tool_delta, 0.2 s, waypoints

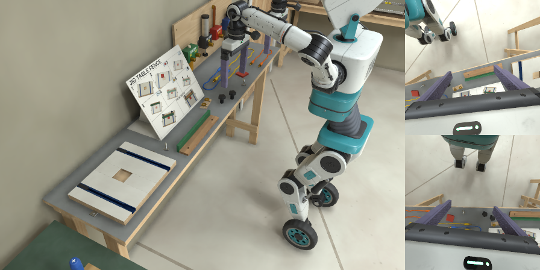R 336 672 1487, 0 100 0, -58 0 -82, 128. L 122 652 1155, 0 100 0, -57 0 -82, 128. Base. Camera 965, 0 63 77, 100 0 0

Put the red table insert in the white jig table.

L504505502501499497500
